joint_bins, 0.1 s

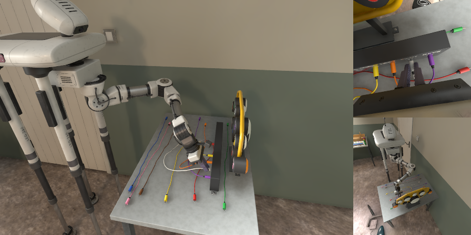R joints -41 90 101 108 -57 -71 -76, 811 -105 806, 49 1 -87, 1 -100 -1, 11. Torso joints 594. Base. Camera 859 -855 1517, -20 84 -50, 98 22 -3

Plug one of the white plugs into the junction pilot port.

129 129 129 126 127 130 128 0 128 128 128 128
